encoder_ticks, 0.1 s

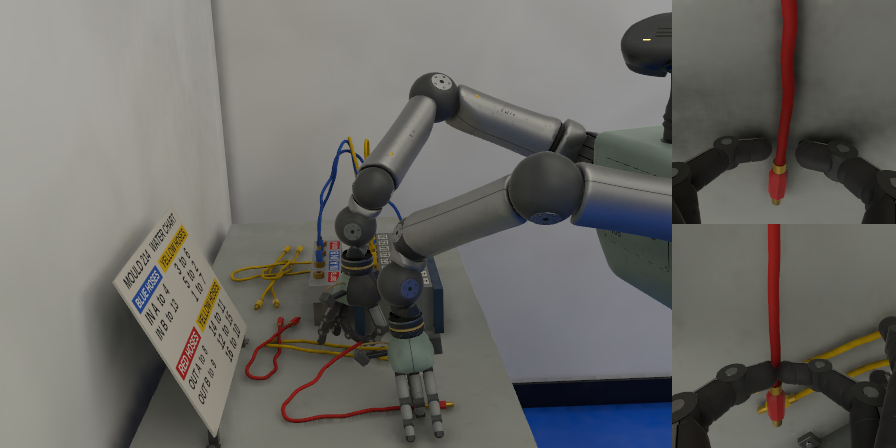R joints 120 22 -134 91 -57 26 -151, 587 -180 53, 0 0 -100, 61 -79 0, 0, tips 0 -14 130, 23 78 145, 0 3 132, -23 77 145. L joints 109 -2 -125 81 -62 29 -111, 533 0 -1, -9 7 -99, -22 -97 -4, 16, tips 0 17 127, 23 -102 129, 0 -16 130, -23 -103 129. Torso joints 621. Base. Camera 919 1177 726, -20 -93 -30, -97 23 -5
3408,2295,521,3087,1399,2345,328,0,0,-14,130,23,78,145,0,3,132,-23,77,145,3285,2027,621,2964,1343,2375,780,16,0,17,127,23,-102,129,0,-16,130,-23,-103,129,621,0,0,2048

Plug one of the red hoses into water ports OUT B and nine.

3408,2294,521,3085,1399,2346,327,1,0,-3,123,23,78,146,0,-13,121,-23,77,145,3282,2026,619,2961,1343,2375,780,9,0,14,129,23,-102,130,0,-13,131,-23,-103,129,621,0,0,2048
